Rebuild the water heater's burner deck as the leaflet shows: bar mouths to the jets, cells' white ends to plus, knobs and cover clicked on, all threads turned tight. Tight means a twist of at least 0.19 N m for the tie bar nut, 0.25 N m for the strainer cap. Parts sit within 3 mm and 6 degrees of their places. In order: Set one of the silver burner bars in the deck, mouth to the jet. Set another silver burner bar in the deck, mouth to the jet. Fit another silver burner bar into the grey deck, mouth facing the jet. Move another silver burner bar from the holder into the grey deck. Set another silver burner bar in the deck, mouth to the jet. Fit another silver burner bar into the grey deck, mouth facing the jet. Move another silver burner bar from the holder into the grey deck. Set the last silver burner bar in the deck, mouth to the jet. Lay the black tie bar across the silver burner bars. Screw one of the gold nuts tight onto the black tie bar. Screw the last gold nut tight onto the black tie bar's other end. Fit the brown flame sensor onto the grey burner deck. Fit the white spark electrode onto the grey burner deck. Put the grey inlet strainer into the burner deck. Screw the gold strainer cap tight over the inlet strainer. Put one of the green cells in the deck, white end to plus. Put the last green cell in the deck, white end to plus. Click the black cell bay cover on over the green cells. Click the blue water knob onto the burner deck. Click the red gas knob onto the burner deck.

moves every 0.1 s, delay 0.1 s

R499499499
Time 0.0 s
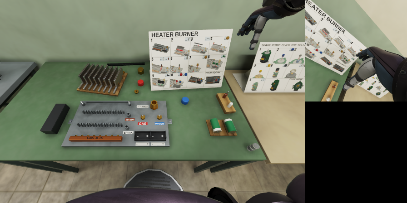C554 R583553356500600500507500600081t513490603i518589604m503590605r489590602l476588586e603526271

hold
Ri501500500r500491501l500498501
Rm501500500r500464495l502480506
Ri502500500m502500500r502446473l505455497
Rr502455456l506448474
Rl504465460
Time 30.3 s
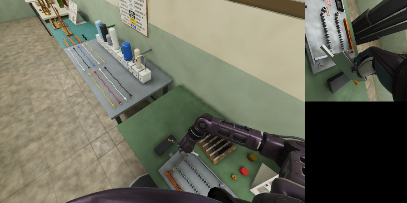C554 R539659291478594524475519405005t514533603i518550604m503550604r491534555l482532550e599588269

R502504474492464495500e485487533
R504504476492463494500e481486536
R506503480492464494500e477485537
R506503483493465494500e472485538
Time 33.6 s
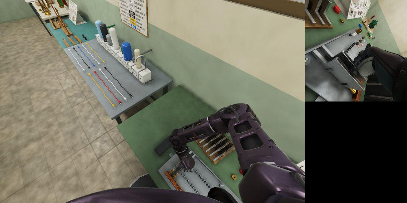C554 R543681275491598483570494429005t514533603i518550604m503550604r491534555l482532550e569589295

R498501499
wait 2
Rt501509497i500495499m500497499
R499501499t500503499i500498500m500499500
Rt500499500i500501500m500501500
R499500499
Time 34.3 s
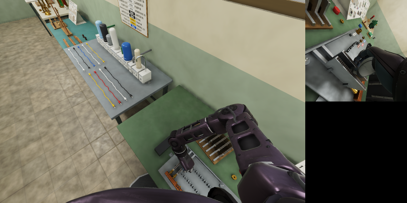C554 R543682275493599485570494429005t514533603i519551605m503550604r491534555l482532550e569589295

R499495500
R499488500
R498480502501503500500
R498476505502507501500
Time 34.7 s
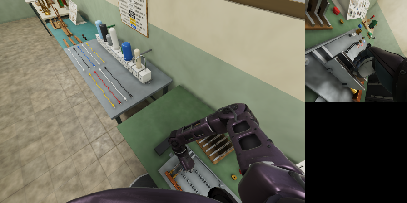C554 R543679275493599485569494428008t514531603i519552604m503551604r491534555l482532550e570586296

R496477512505515503500t500498500e520479501
R496481517508523504500t499495501i501500501m501501501e525480496
R495487521511531506500i501501501m502502501
R495493521512536508500t499495501e539494476
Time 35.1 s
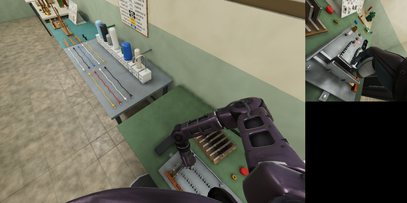C554 R542671280486599495552503415010t514529603i519552605m504551604r491534555l482532550e580579294

R497500519513538509500t499497501i501501500m501502501e539501470
R500505516513538510500
R501509514513538510500i500501500
R502512514513538510500
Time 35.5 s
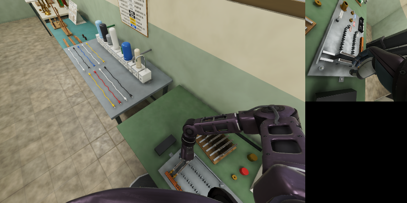C554 R541671288479596520504522402015t513525604i520553605m505553605r491534555l482532550e592579283

R503513513512539510500
R505512513511539511500
R507511512510539511500
R509510513509538512500
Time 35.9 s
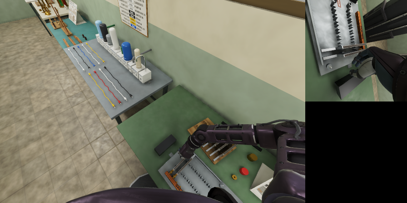C554 R543675295483588544453532418016t513525604i520553605m505553605r491534555l482532550e600582272

R509508513508539512500
R510506514507538513500
R511503517506539514500
R513501520504538515500
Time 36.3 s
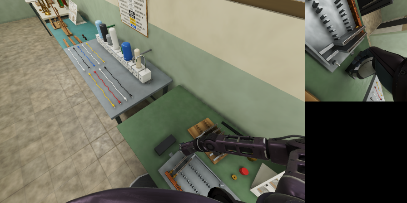C554 R547678301496582558415528455016t513525604i520553605m505553605r491534555l482532550e604586261

R515499524502538515500
R518497528500537514500
R525496533498537513500
R531495536496537512500
